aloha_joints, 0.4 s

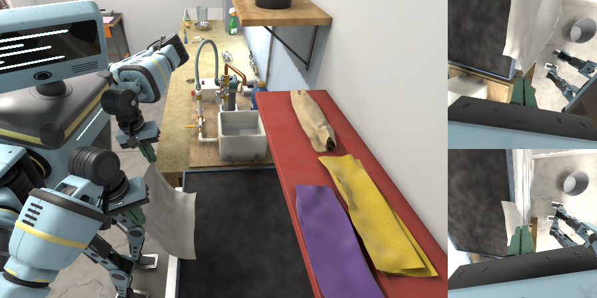R joints 99 63 -56 134 -81 105 -40, 349 -258 185, 19 7 -98, -91 -35 -20, 2. L joints 130 5 -88 113 103 -90 26, 314 -41 185, 21 3 -98, -97 -14 -21, 2. Torso joints 485. Base. Camera 590 -599 746, -6 74 -67, 100 9 0
[2.264, 0.095, -1.533, 1.977, 1.798, -1.569, 0.455, 0.01, 1.723, 1.092, -0.971, 2.343, -1.418, 1.834, -0.691, 0.02, 0.485, 0.000, 0.000, 0.000]

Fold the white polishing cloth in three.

[2.263, 0.098, -1.540, 1.970, 1.786, -1.570, 0.444, 0.00, 1.715, 1.086, -0.973, 2.335, -1.441, 1.824, -0.700, 0.00, 0.485, 0.000, 0.000, 0.000]
